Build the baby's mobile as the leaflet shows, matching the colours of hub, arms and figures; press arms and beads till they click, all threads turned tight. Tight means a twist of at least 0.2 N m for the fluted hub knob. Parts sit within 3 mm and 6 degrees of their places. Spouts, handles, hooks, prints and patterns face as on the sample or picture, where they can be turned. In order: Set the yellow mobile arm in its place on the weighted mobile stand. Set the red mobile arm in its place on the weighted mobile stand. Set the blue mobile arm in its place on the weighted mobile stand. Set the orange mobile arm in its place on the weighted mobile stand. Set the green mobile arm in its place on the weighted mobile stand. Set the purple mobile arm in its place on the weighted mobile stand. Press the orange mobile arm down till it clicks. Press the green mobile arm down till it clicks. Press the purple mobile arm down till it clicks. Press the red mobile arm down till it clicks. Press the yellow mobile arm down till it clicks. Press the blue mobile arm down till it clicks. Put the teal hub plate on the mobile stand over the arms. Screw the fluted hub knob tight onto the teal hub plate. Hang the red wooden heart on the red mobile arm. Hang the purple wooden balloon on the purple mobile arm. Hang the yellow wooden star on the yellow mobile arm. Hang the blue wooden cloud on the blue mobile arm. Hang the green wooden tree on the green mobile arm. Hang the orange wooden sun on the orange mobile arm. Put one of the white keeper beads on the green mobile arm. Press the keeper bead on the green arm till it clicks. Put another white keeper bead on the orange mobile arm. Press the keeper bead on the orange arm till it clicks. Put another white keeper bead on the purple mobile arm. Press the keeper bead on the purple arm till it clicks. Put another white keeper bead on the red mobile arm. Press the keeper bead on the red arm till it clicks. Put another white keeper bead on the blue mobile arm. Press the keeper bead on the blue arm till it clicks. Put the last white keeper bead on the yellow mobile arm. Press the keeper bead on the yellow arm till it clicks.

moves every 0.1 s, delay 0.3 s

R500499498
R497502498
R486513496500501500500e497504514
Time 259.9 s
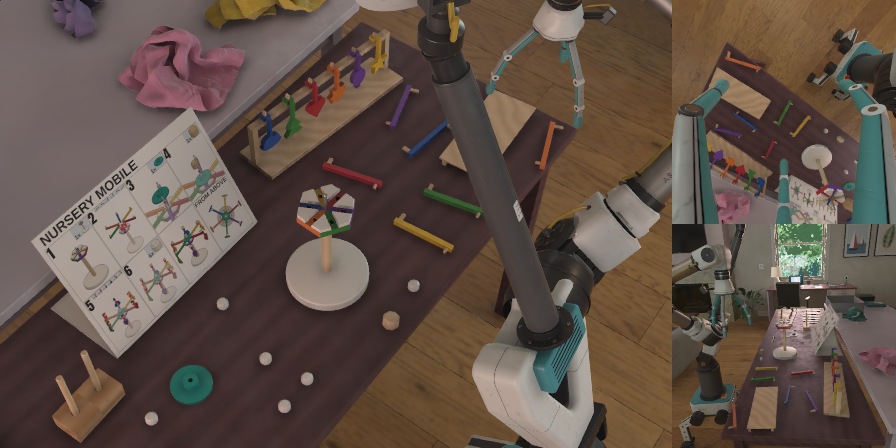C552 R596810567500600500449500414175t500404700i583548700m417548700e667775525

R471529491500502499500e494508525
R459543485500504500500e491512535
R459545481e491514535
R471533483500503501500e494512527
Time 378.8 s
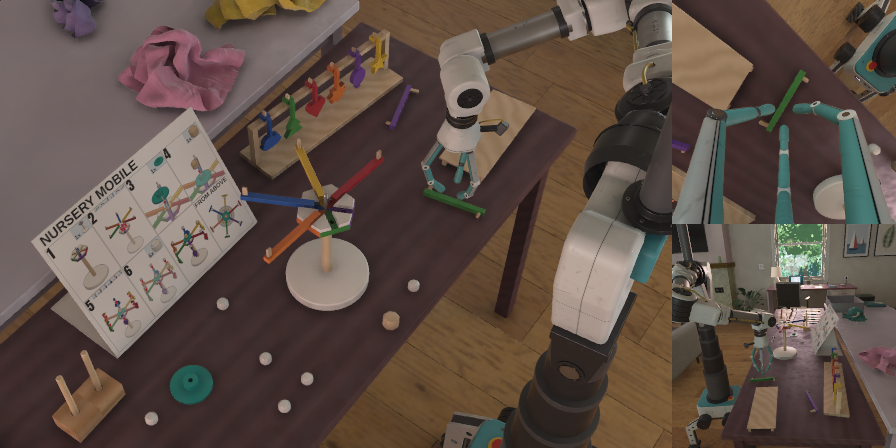C552 R561880567502600501455501411032t500477700i519511699m481511699e641774585

R500523499
R500519499
R500511499500500501500
R501505499
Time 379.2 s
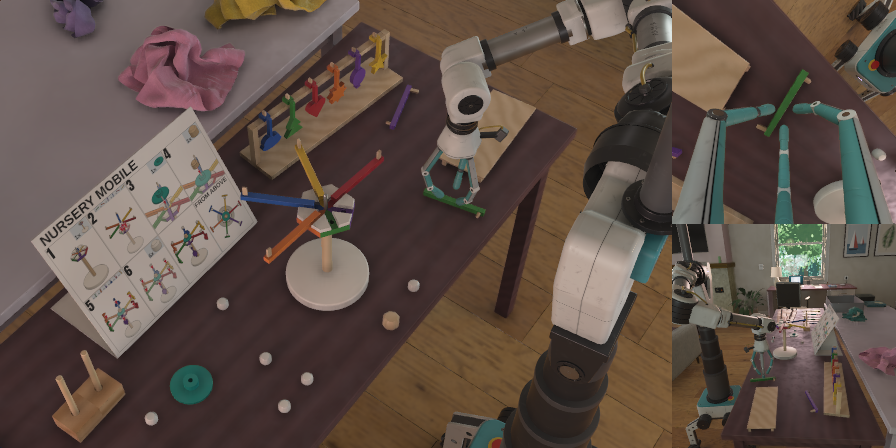C552 R561886567500600500456500410032t500477700i519511699m481511699e640776585

hold
Rt500503500i498499500m502499500
Rt500509500i493496500m507496500
Rt500513500i490494500m510494500
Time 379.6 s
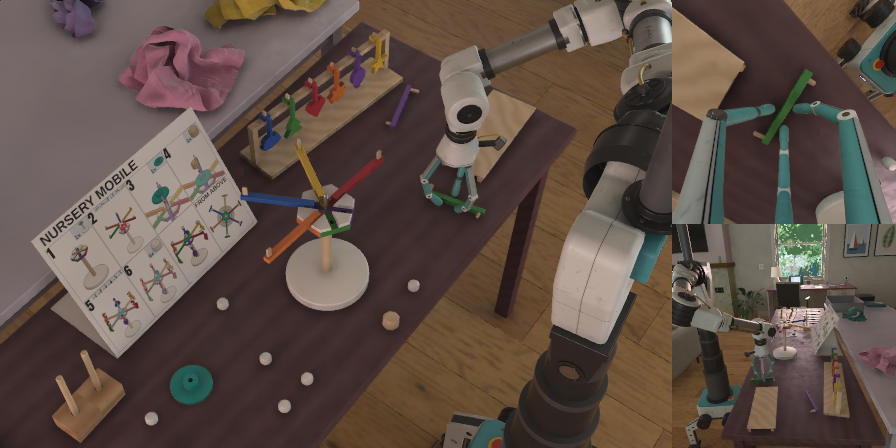C552 R561891567500600500456500410032t500477700i519511699m481511699e639778585

Rt500501500i499499500m501499500
Rt500511496i487492495m513492495
Rt500525489i471482485m529483485
Rt500537482i457475474m542475474
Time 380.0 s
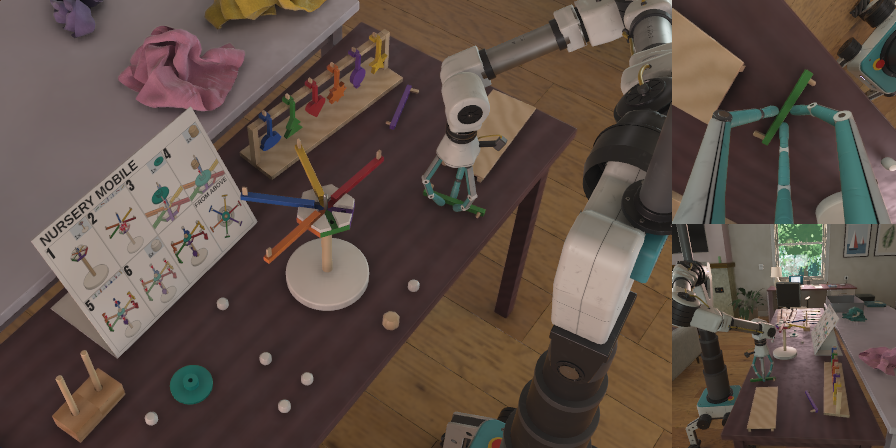C552 R561891567499600500456499410021t500484700i515509699m485509699e639778585

Rt500537482i467476478m532476479
Rt500537482i464475476m535475477
Rt500535484
hold
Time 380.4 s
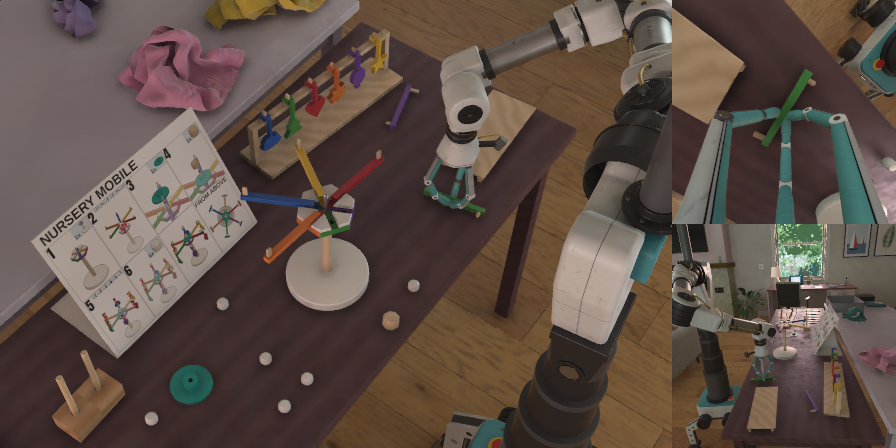C552 R561891567499600500456499410005t500488698i504506696m496506696e639778585

hold
R500491498
R500482498
R500470498500499500500
R499461499500498501500
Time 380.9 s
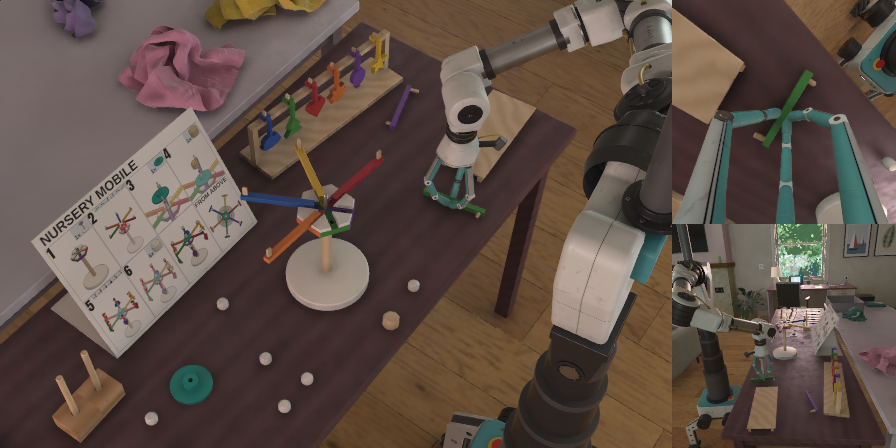C552 R561891567499600500456499410005t500489698i504507696m497507696e639778585

R494450498498492505500
R490442499498486509500
R486436499497480513500
R485434498497478515500
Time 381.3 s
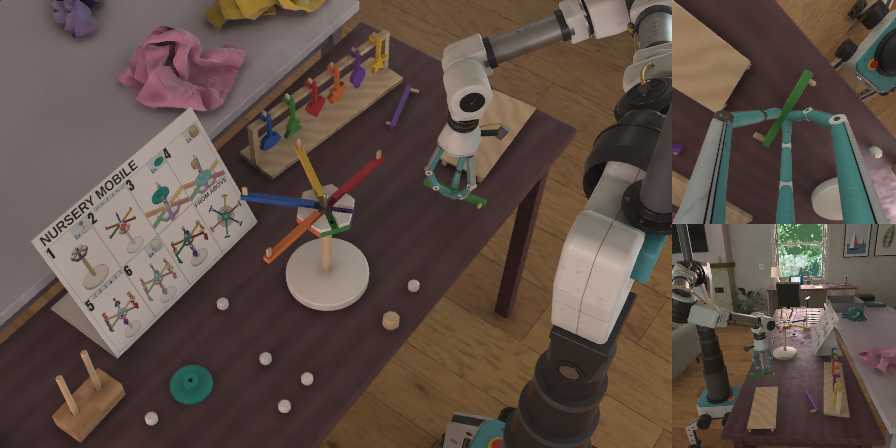C552 R561883567499600500457499410005t500489698i504507696m497507696e642775585

R484433498498477516500
R483433498499477517500
R483432499500477517500
R483433498501477518500
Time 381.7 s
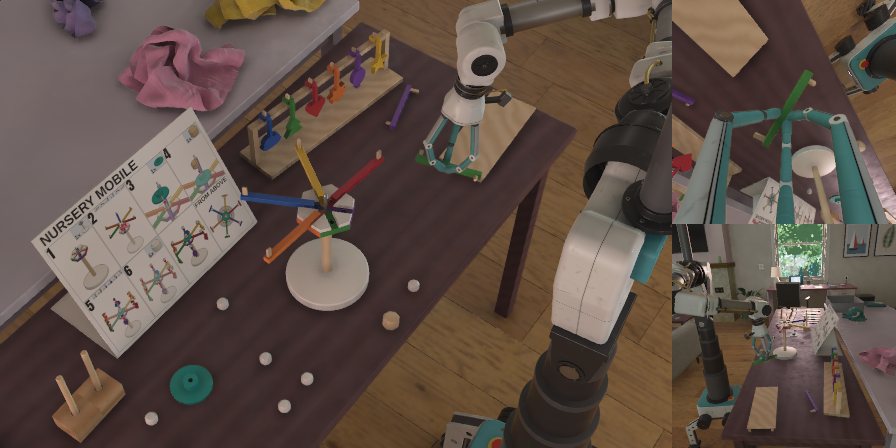C552 R555860566484599495479491403005t500489698i504507696m497507696e650767584

R483433499502477518500
R483434498503478518500
R482433498504478519500
R481434496506478520500
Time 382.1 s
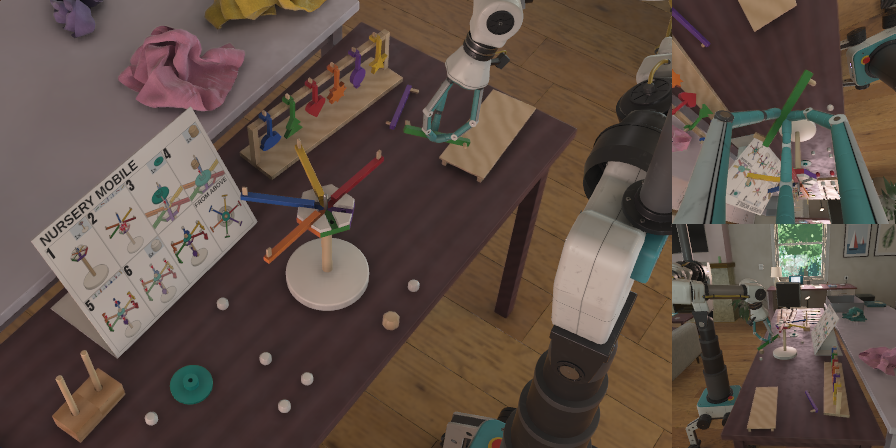C552 R548837566467594488508490401005t500489698i504507696m497507696e659760581

R478436492507478521500
R475440485508478523500
R469449476510478524500
R464458467511478526500
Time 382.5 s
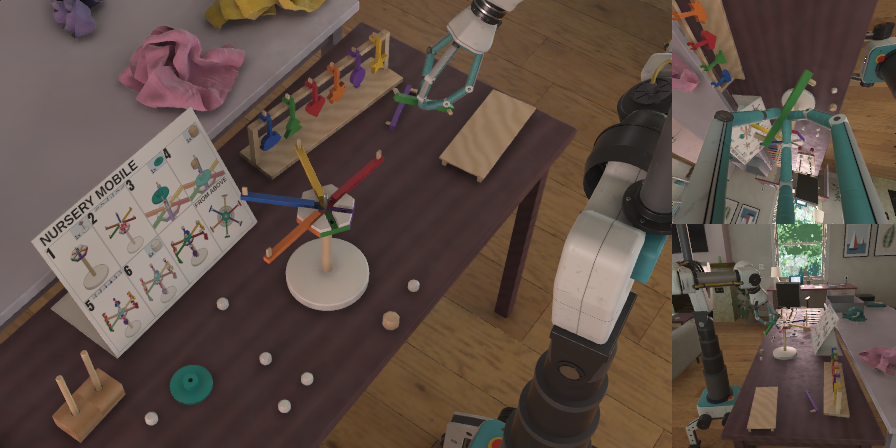C552 R541814565451585483534501406005t500489698i504507696m497507696e665755578

R461471457512479525500
R459481451512481525500
R458491447513483524500
R458497445513485523500
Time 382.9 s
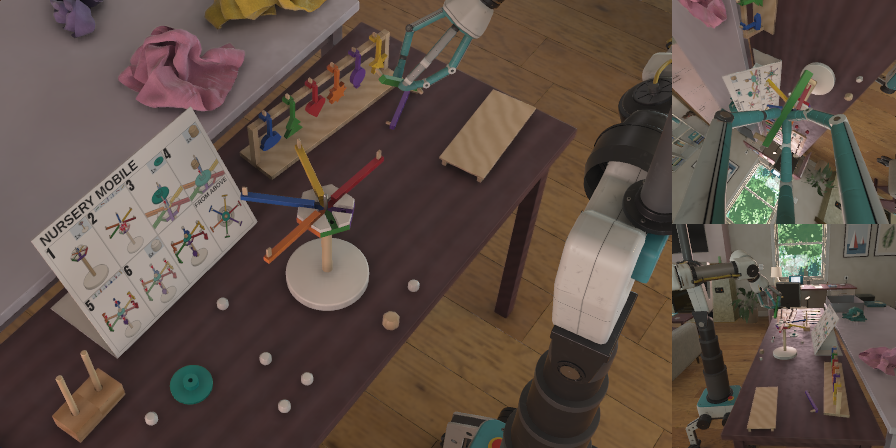C552 R529797557434572477554524419005t500489698i504507696m497507696e665754578

R458501444513486523500e467515513
R459502443513487522500
R460504442515488523500
R464509441516489524500
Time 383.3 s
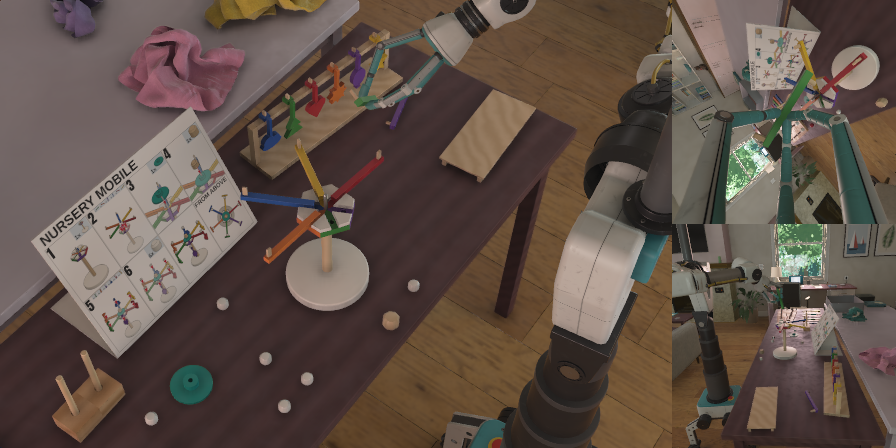C552 R516793543423558473559548434005t500489698i504507696m497507696e657759582

R473518445517490525500
R483527450517491526500e476541499
R494530459515493523500
R502529470512495519500
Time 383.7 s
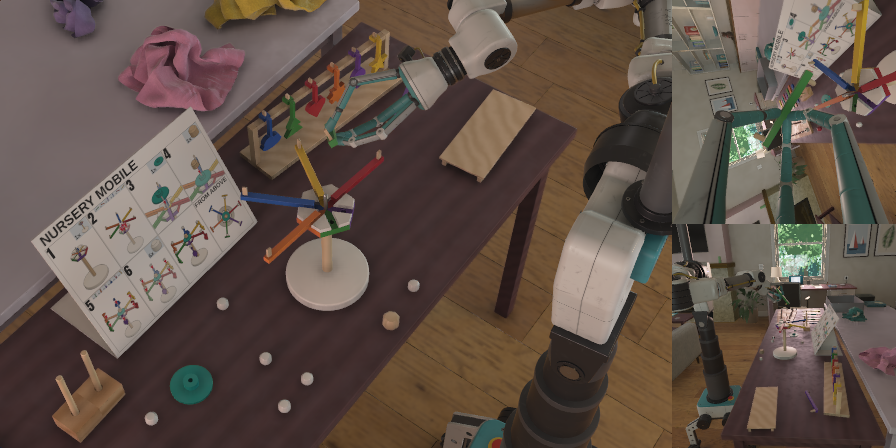C552 R499794522413539469549575456005t500489698i504507696m497507696e641765587

R507525481510497514500
R509525486509498512500
R510525487508499511500e520535484
R510525487508499511500e526544478
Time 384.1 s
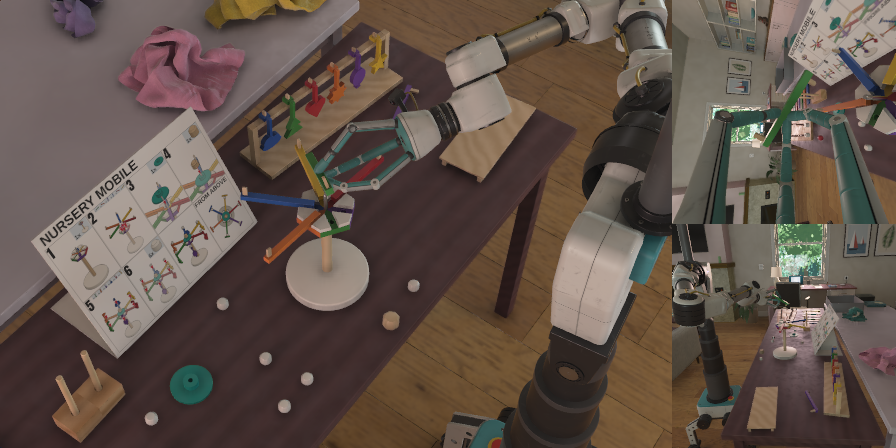C552 R496803509408521467530591473005t500489698i504507696m497507696e634780586

R512526488508499510500e531548472
R512526489508500510500e533546469
R513527490507500510500e533541467
R512529490507500510500e531536467
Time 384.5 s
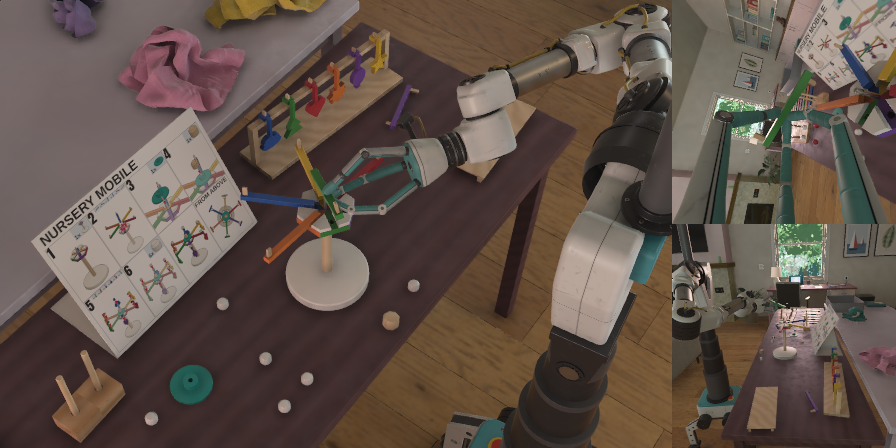C552 R500811504407512466519597482005t500489698i504507696m497507696e639792581

R512535490507500510500
R511540491506500509500
R508535493504500506500
R505526496
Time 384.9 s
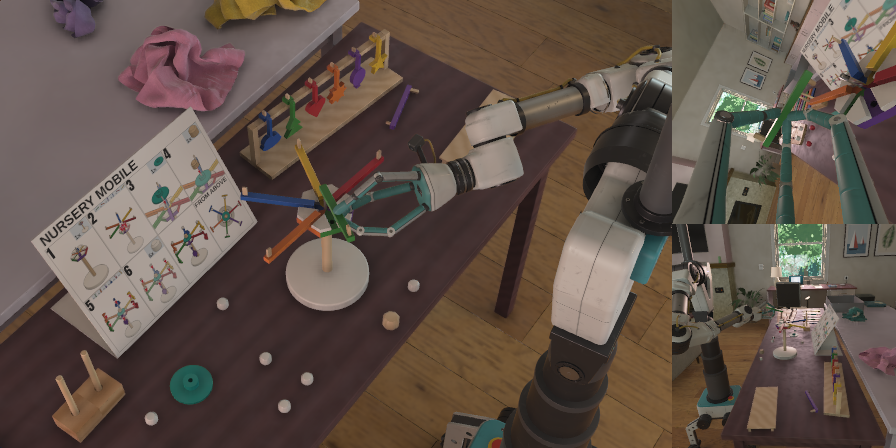C552 R504820501406504466508599491005t500489698i504507696m497507696e649808570

R502514498501500501500
R500507498
hold
hold
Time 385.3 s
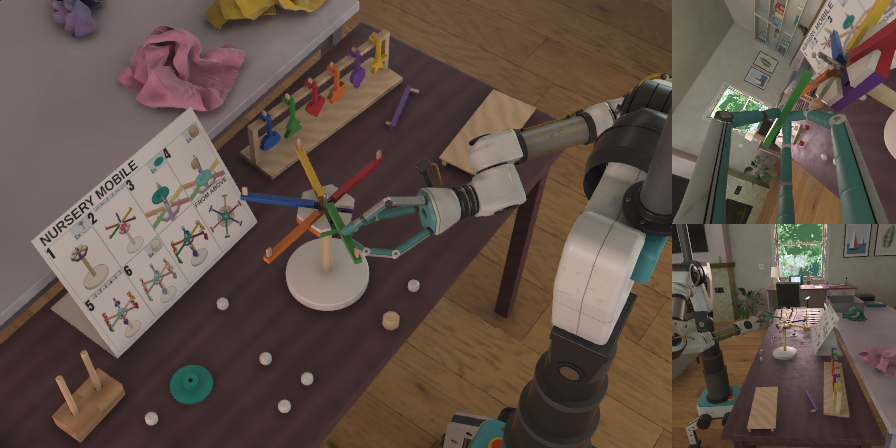C552 R506831499406499466501600496005t500489698i504507696m497507696e655816561

R500499499
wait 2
R500500499
R500504499500501499500
R500509498500502499500
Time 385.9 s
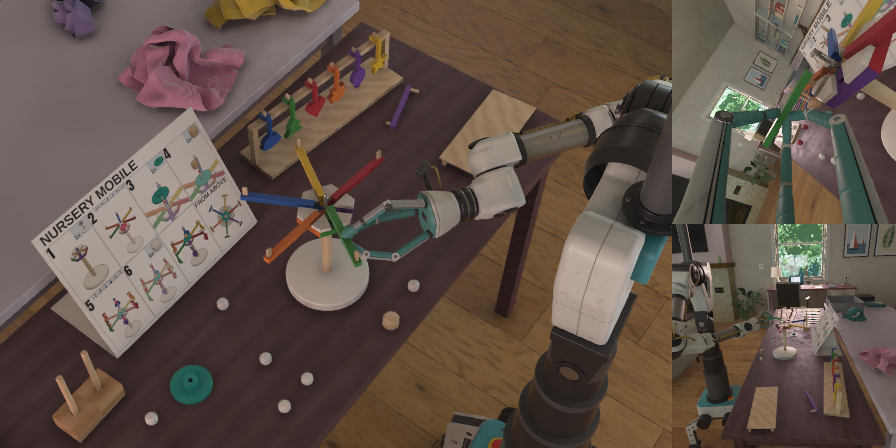C552 R506833499406499466501600496005t500489698i504507696m497507696e655817560

R500511498
R500509498500502500500
R500507499
R501506499e500499501
R501507499501500500500e498497504
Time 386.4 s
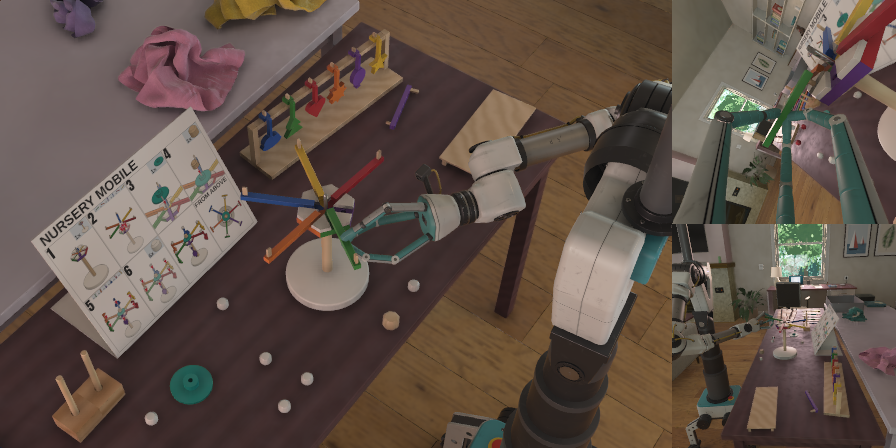C552 R506835499405500468501600496005t500489698i504507696m497507696e655818558

R500508500
R500506499
R500503499501500500500
hold
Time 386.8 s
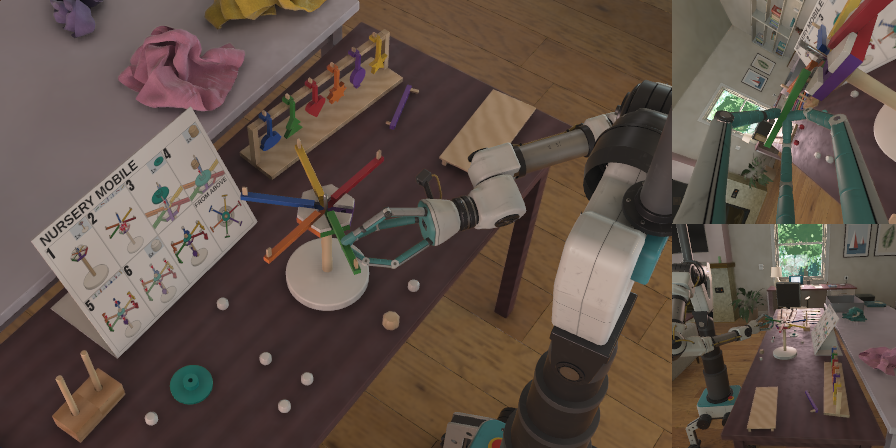C552 R506838499405500469501600496005t500489698i504507697m497507696e655819557

hold
Rt500527488i472481483m527481484
Rt500509497i490493496m510493496
Rt500499500i501500500m499500500
Rt500499500i501501500m499501500
Rt500499500i501501500m499501500
Rt500499500i501501500m499501500
Rt500495500i506503501m494503501
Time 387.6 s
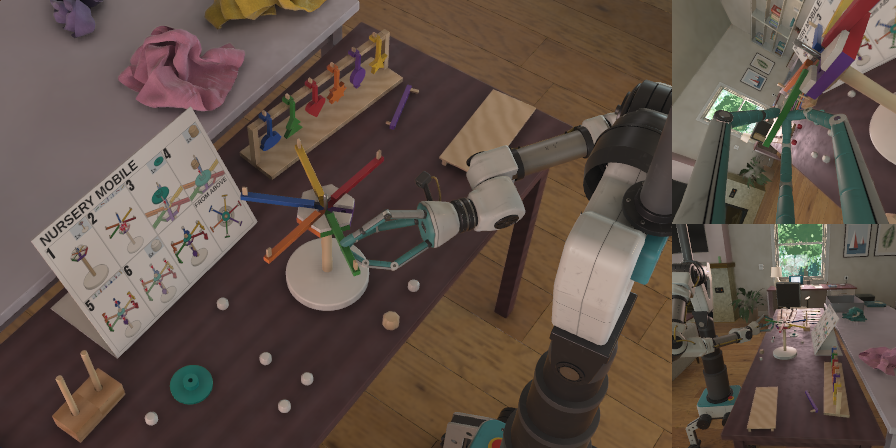C552 R506840500405500469501600497008t500486698i506507697m496508697e655819558

Rt500490500i511504501m488504501
Rt500491501i511504502m488503502
Rt500496501i508502501m491502502
Ri504501501
Rm497500500
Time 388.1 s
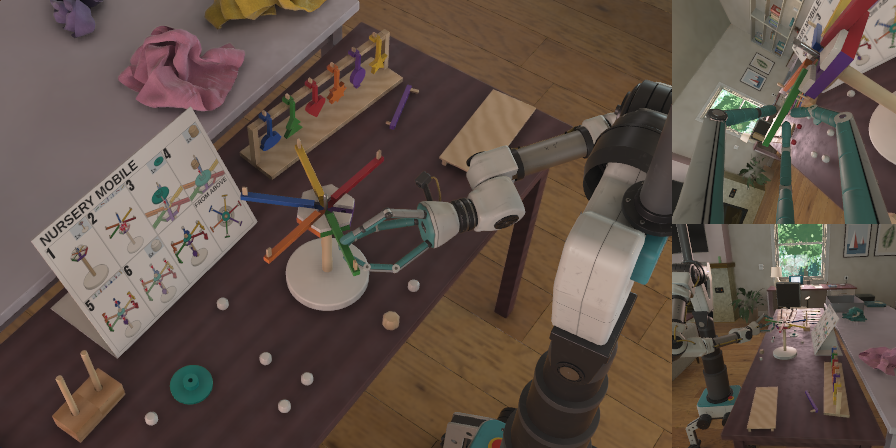C552 R506840500405501469502600497026t500478698i514511698m486511698e655819558

Ri502500500m498500500
Ri501500500
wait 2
R506499501
R513499503
R519499505e514482509
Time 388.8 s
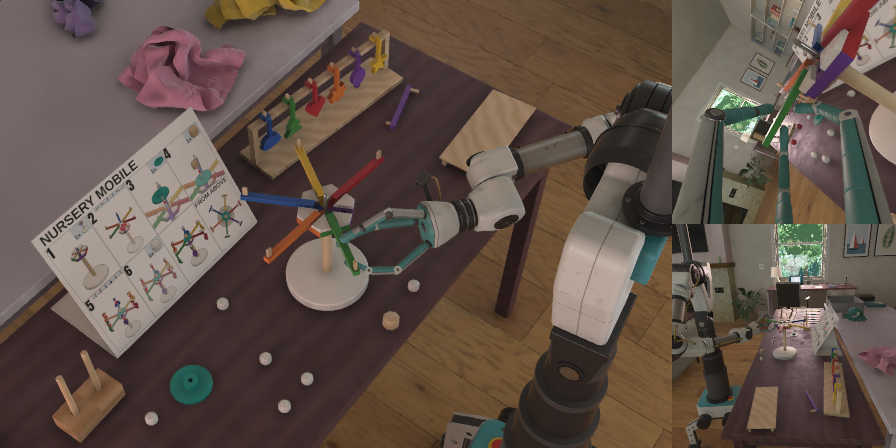C552 R506840500405500469502600497035t500476699i521512699m479512699e655819558

R523499506e515477511
R525497508500500499500e517471514
R527493510500500495500e519464516
R521480512499501484500
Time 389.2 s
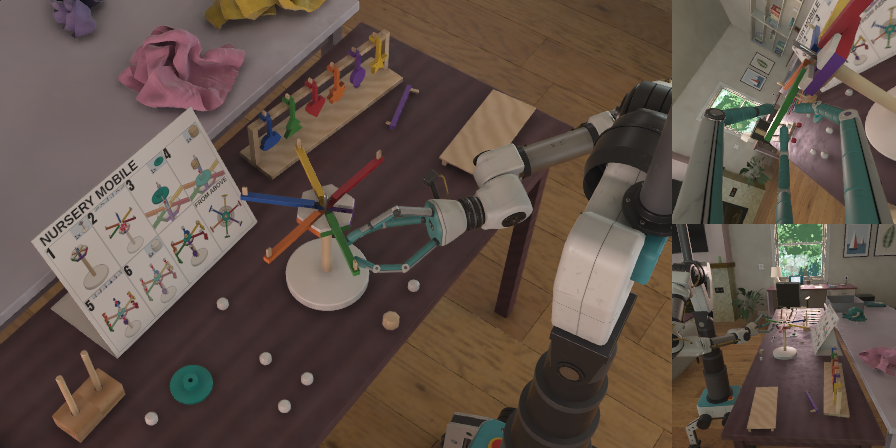C552 R509840501405501469502600497035t500476699i521512699m479512699e657817558

R513469512498502473500
R508461508497503466500e513482504
R507460506497504464500e495491509
R507461508497506464500
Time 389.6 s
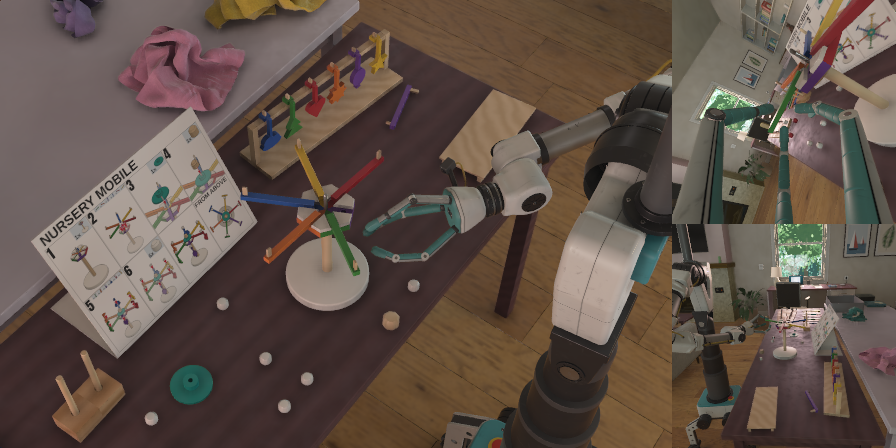C552 R518837505405511469512599496035t500476699i521512699m479512699e664807563

R506464514496509465500e454507520
R507469519493512465500t500501500i499499500m501499500e443515517
R510475527489516467500t500508498i491494497m509495497e444507516
R511482535485521469500t500501500i499499500m501499500
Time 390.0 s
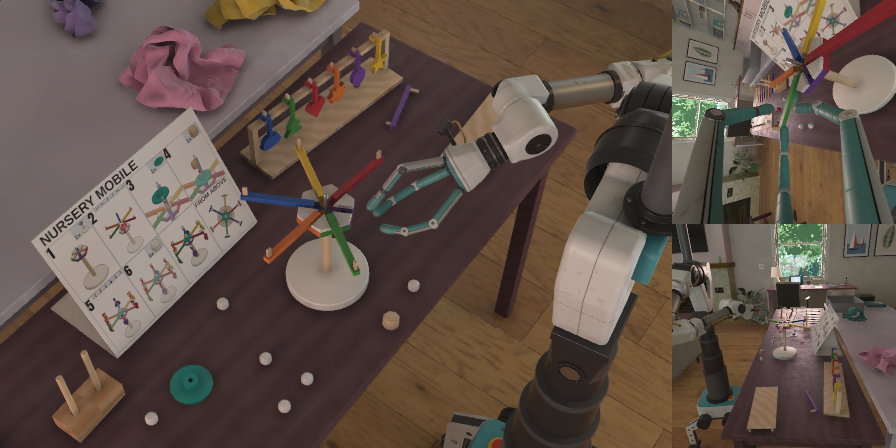C552 R521826509416546472551586490035t500476699i521512699m479512699e663804566

R512490543482526473500
R513496547480529477500m496502502
R513501550479532481500
R513503551479533482500
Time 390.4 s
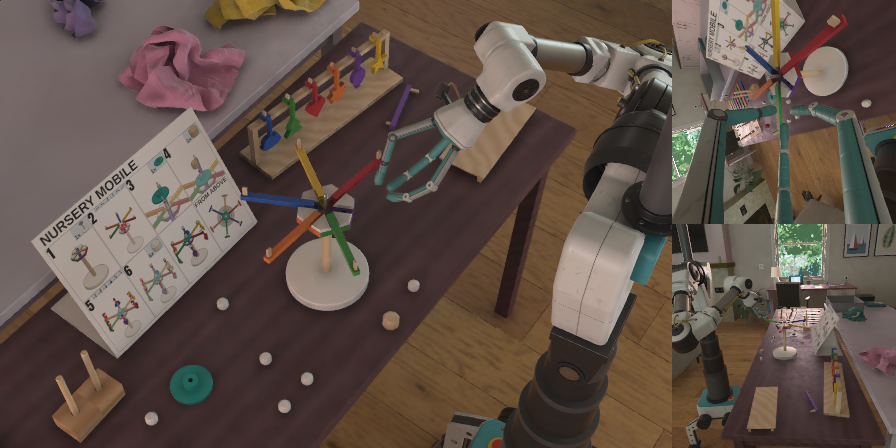C552 R524820517431569478573562471024t500481698i516509698m484509697e644807572

R513503551480534483500
R512503551481535483500
R512503551482535484500
R512503552483536484500
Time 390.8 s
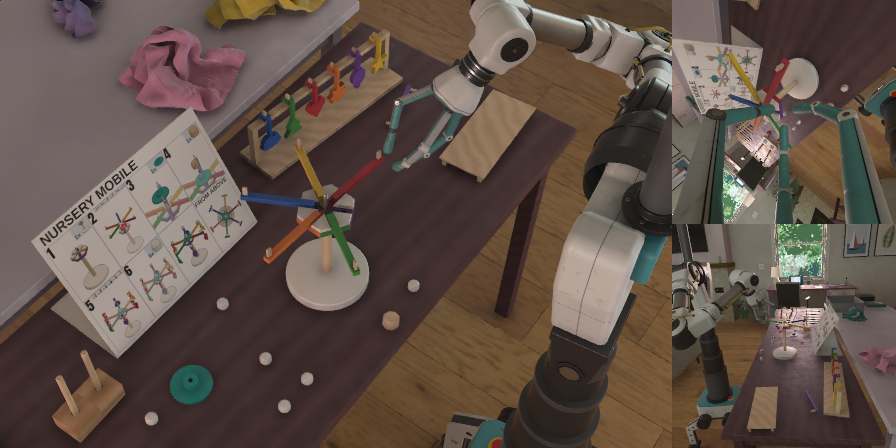C552 R530821537444581482565528429032t500477699i519511699m480511699e645802574

R512503552484536484500
R512503551486537485500e502489504
R512503551487538485500
R512503551487538485500
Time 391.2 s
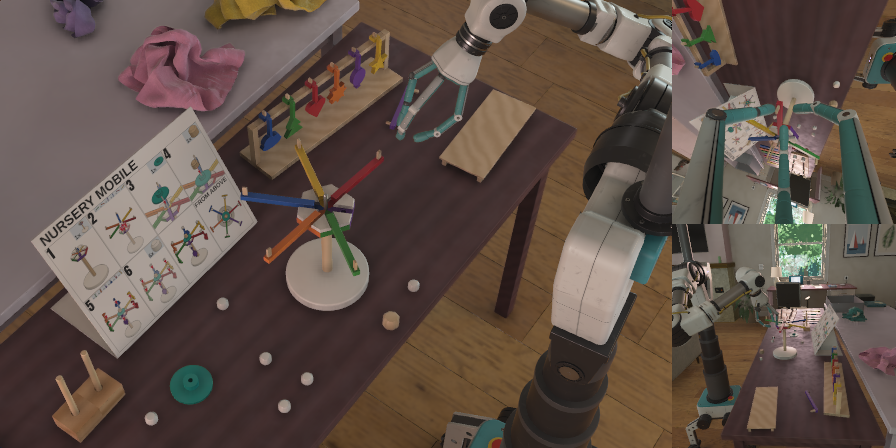C552 R535823555453587484532500405032t500477699i519511699m480511699e649797576

R512503551488539486500
R512503551489539486500
R512503551491540486500
R512503551492540487500
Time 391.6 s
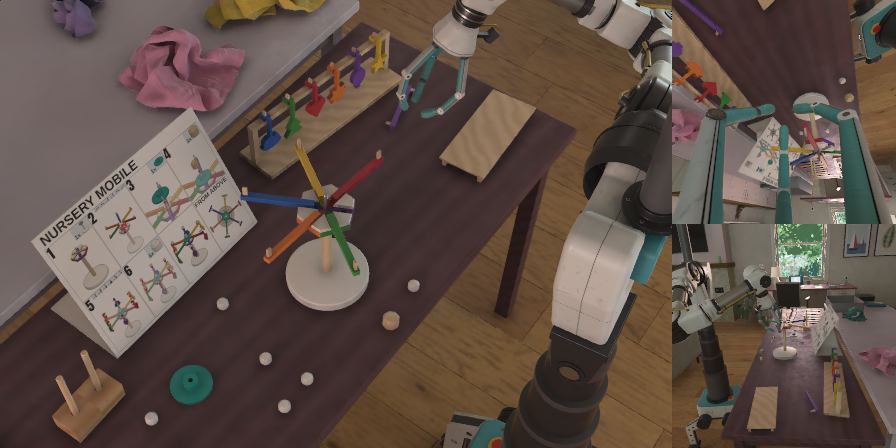C552 R540825573463592488487482403032t500477699i519511699m480511699e648794577

R512504551493540487500
R512504551493540488500e491487507
R512503551494541488500e488488507
R512503551496541488500e485486508
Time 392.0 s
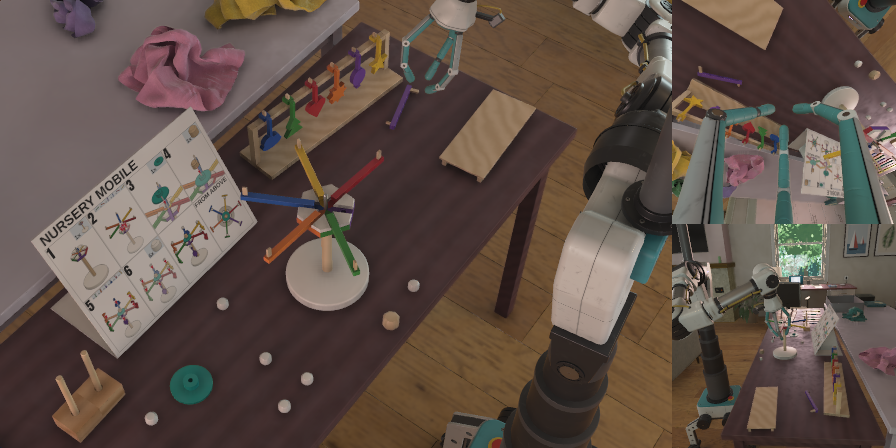C552 R544826589472595491447477419032t500477699i519511699m480511699e645790580

R512503551497541489500e484486508
R512504551498541489500
R512503551499542490500
R512503549500540490500
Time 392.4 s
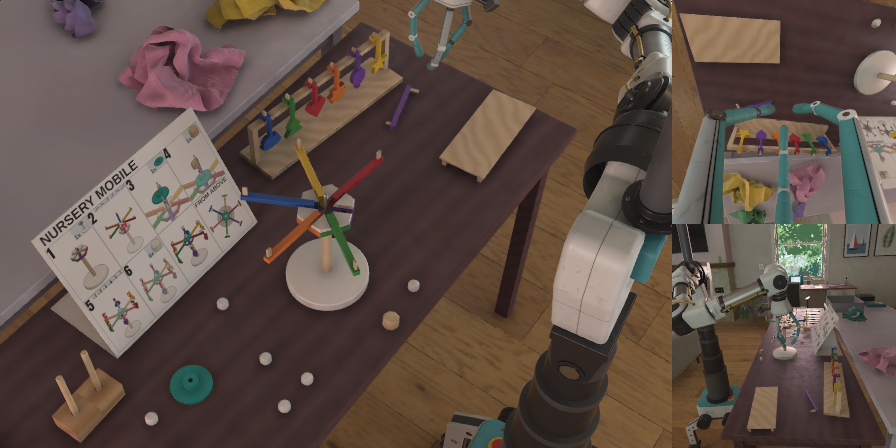C552 R550828610484598494410483460032t500477699i519511699m480511699e641786582

R511503544502537491500
R509502537502531493500
R507501526502523495500
R505500517502515497500
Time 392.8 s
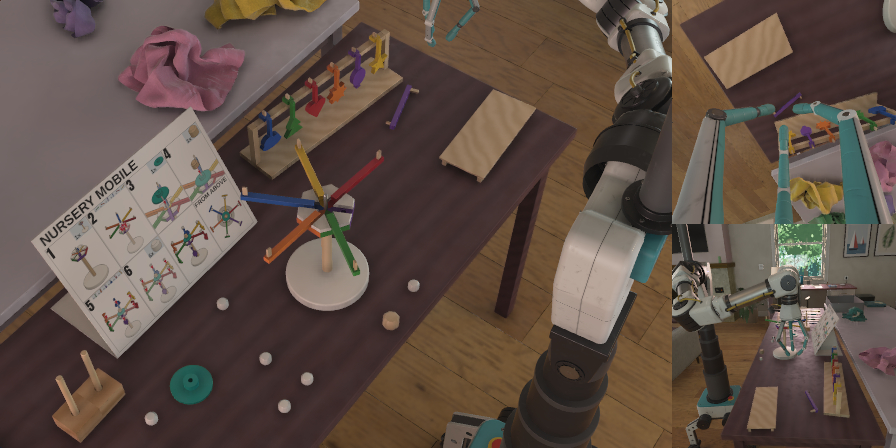C552 R554830626492600497400492502032t500477699i519511699m480511699e634783585

R503499508502508498500
hold
hold
hold
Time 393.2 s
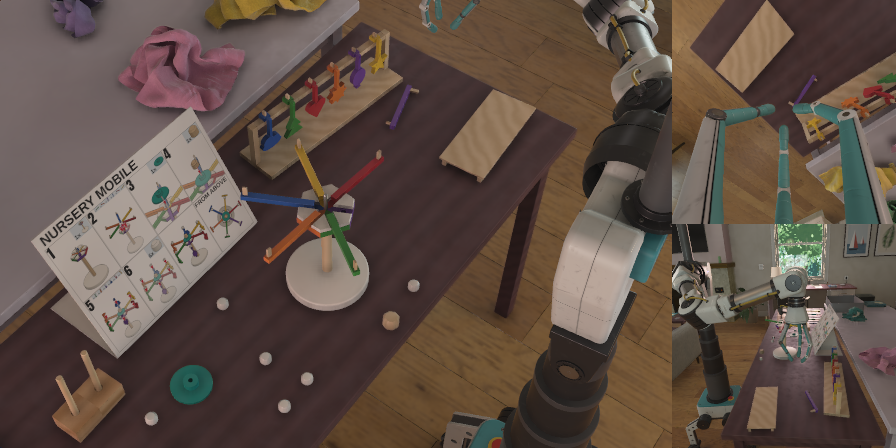C552 R557831637499600500406500533032t500477699i519511699m480511699e628782586

hold
B507501500
B521502500
B535503499
B541503499
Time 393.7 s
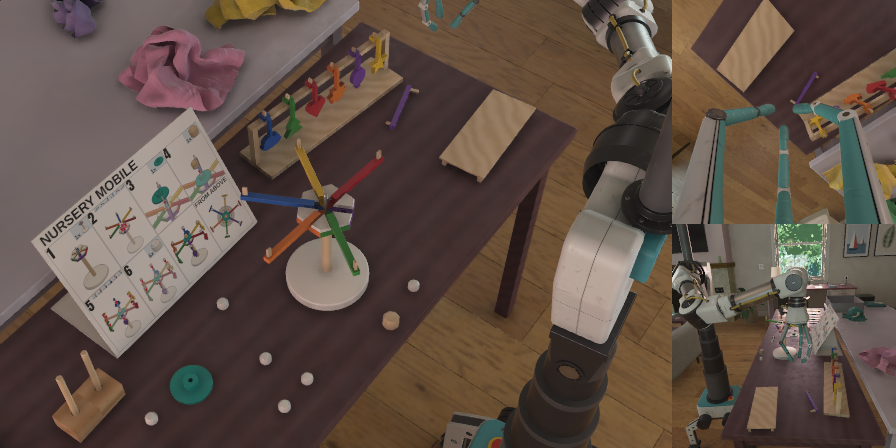C552 R557831638500600501406500535032t500477699i519511699m480511699e627782586

B536503500
B521502500
hold
hold
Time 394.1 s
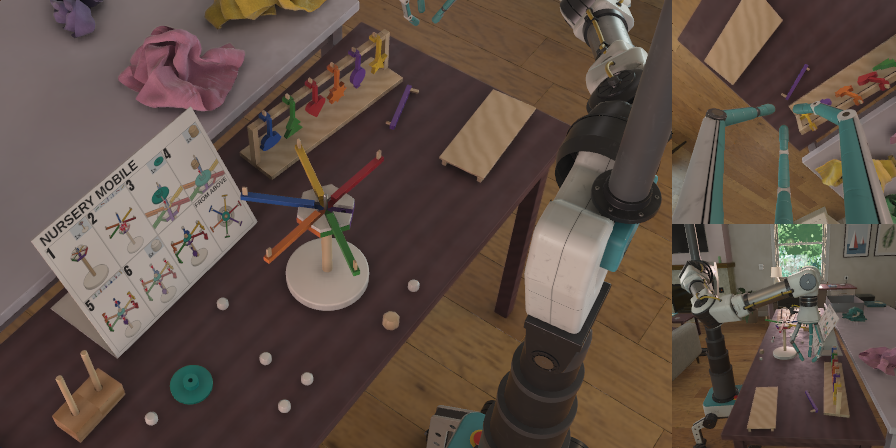C552 R546832644500600501406500535032t500477699i519511699m480511699e616782591

hold
hold
hold
hold
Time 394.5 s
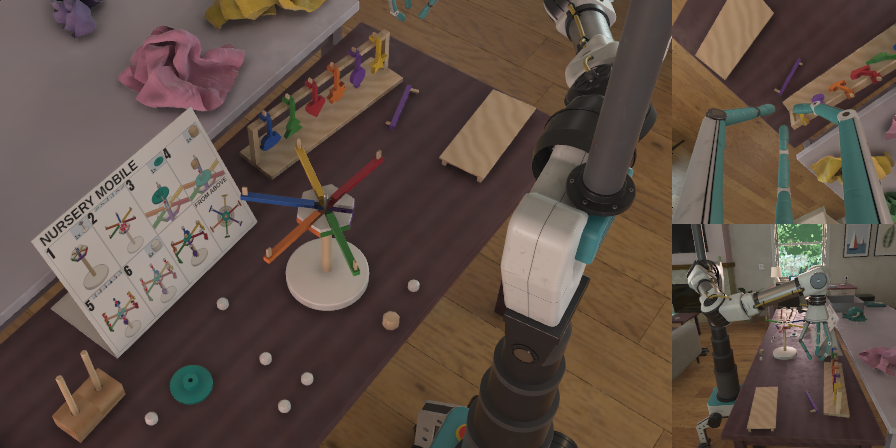C552 R542831645500600501406500535032t500477699i519511699m480511699e612782593

hold
hold
R500500498
R501506499499500500500
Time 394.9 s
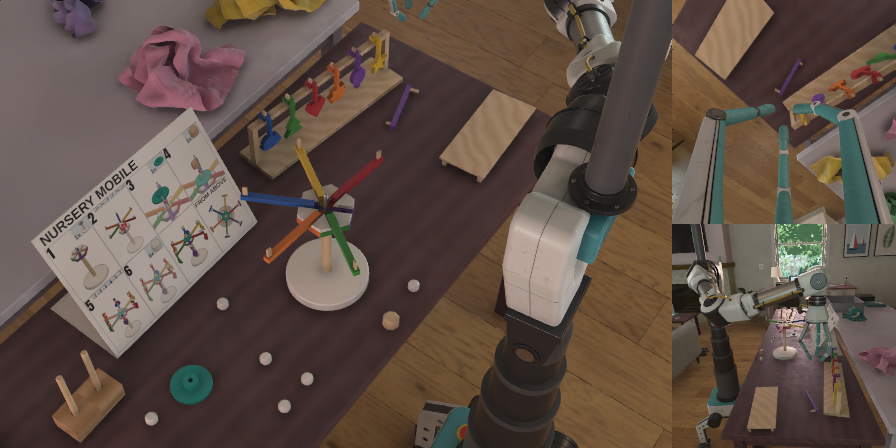C552 R542831646500600501406500535032t500477699i519511699m480511699e611782593

R501515500498500501500
R501529501496500502500
R502542503495500502500
R502555504493499503500
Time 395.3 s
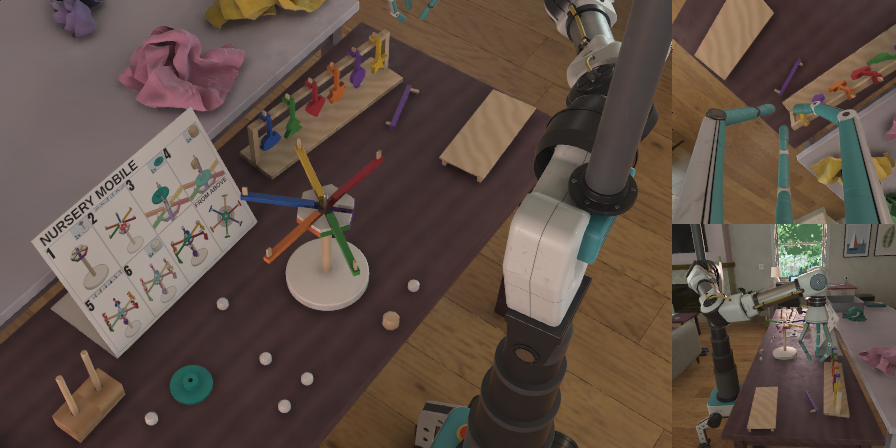C552 R542832646500600500406500535032t500477699i519511699m480511699e611782593

R502562504493499503500
R502567504492499503500
R502566503493500503500
R501561500495500503500
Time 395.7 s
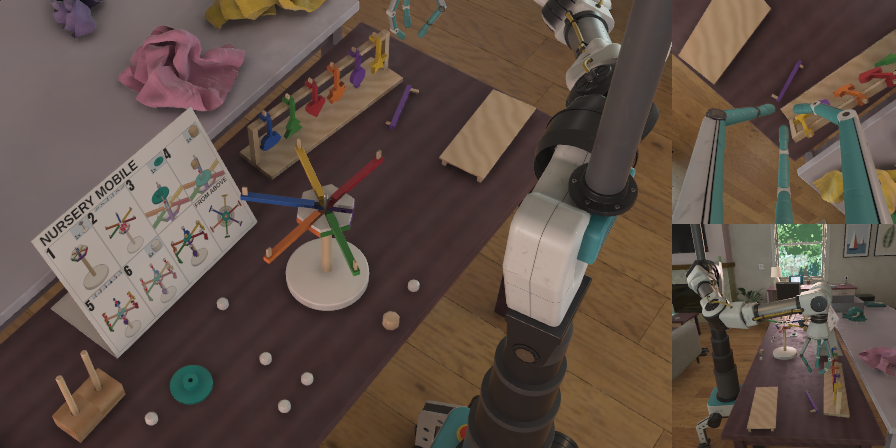C552 R542847647497600493406500534032t500477699i519511699m480511699e611786592

R500553497497500502500
R500540496
R500528495
R500514496
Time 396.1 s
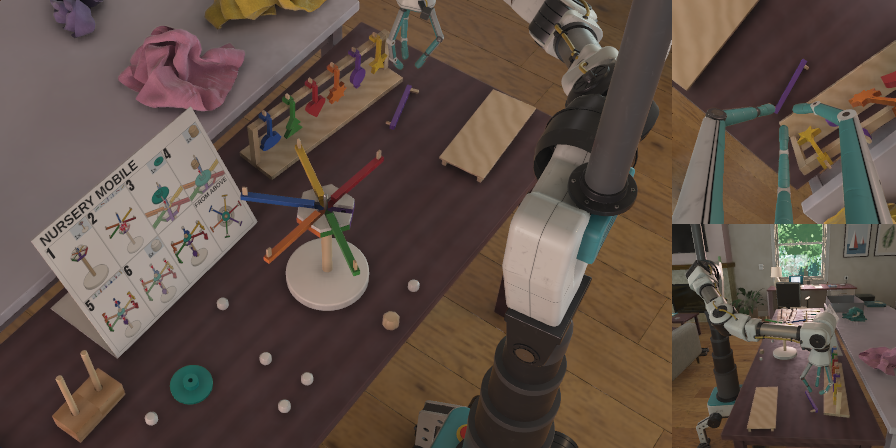C552 R542867647494599485406500534032t500477699i519511699m480511699e606793590

R500505497
hold
hold
hold
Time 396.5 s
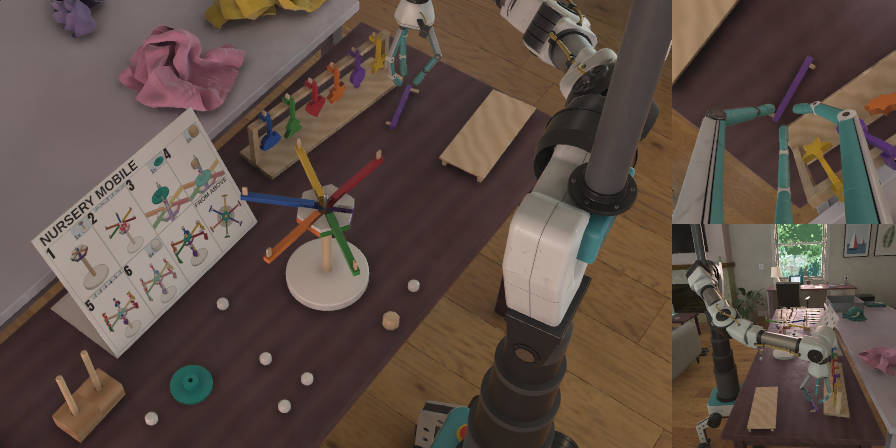C552 R542880646494598484406499534032t500477699i519511699m480511699e603797588

hold
hold
hold
R501497498
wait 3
R500505497
R500512496
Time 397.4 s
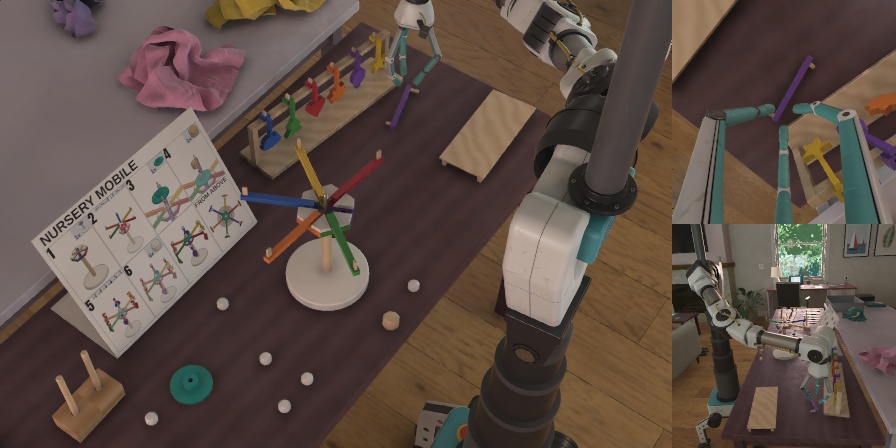C552 R542879647493599484406499534032t500477699i519511699m480511699e603797588

R499520495
R499523495
R499522494
R499518494
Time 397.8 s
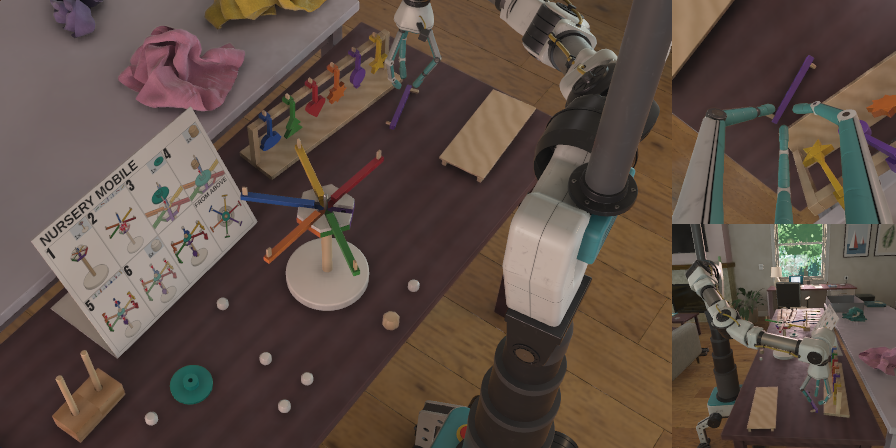C552 R541882646493598484406499534032t500477699i519511699m480511699e603798588

R500511496
hold
hold
Rt500502500i498499500m502499500
